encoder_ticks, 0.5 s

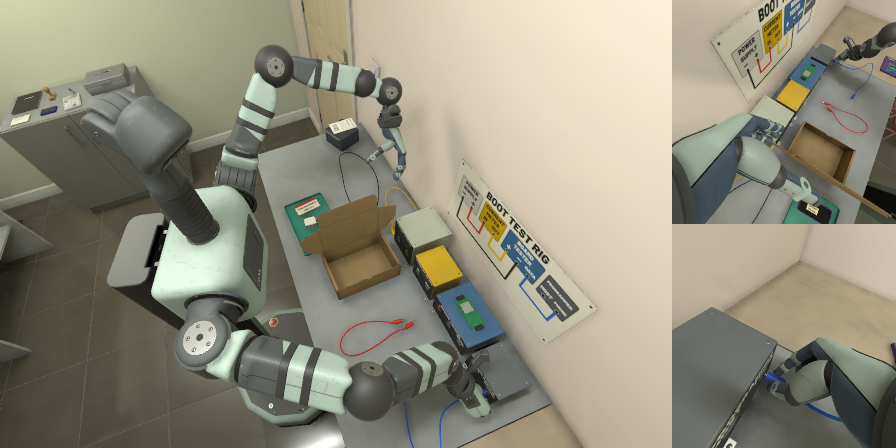R joints 90 23 44 63 43 17 45, 648 -295 50, 42 29 -86, 24 -95 -21, 2, tips 12 29 104, 14 48 106, 6 38 54, -9 36 48. L joints 150 28 0 88 -8 -66 -1, 472 250 373, -61 -42 -68, -79 23 57, 81, tips 13 10 103, 18 -89 104, 3 -89 105, -11 -90 102. Torso joints 806. Base. Camera 351 -406 1034, -3 59 -81, 99 -8 -10
3072,2314,2550,2763,2533,2236,2564,2,12,29,104,14,48,106,6,38,54,-9,36,48,3760,2361,2050,3051,1952,1294,2042,81,13,10,103,18,-89,104,3,-89,105,-11,-90,102,806,0,0,2048

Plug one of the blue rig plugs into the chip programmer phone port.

3061,2289,2555,2720,2533,2216,2558,0,18,45,98,17,29,97,6,38,53,-9,36,47,3755,2361,2053,3045,1951,1292,2043,81,13,10,103,18,-89,104,3,-89,105,-11,-90,102,806,0,0,2048
